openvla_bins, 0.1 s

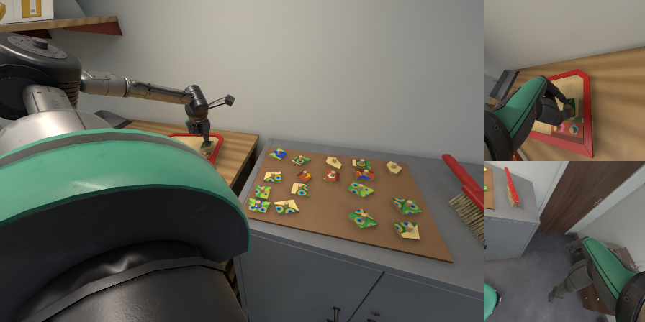R 406 224 -89, 7 80 60, 86 -35 37, 96, tips 15 -12 123, 21 106 124, 4 106 125, -13 107 122, -28 104 102. L -136 -78 779, 7 79 60, 34 55 -76, 2, tips 15 -33 124, 16 -56 125, 7 -44 67, -10 -41 59, -21 -40 54. Base. Head 60 35. Camera 1358, -7 -80 -60

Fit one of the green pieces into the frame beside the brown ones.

128 128 128 128 128 128 255 128 128 128 128 128 128 128 128 128 128 128 128 128 128 128 129 131 130 128 128 128 0 128 128 128 128 128 128 128 128 128 128 128 128 128 128 128 128 128 128 128 128
